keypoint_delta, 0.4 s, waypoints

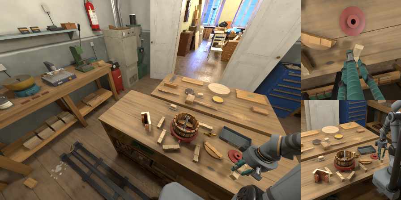R 509 685 176, 0 100 0, 100 0 4, 38. Base. Camera 761, 0 66 75, 100 0 0

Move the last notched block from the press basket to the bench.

R499548502509500500491500498
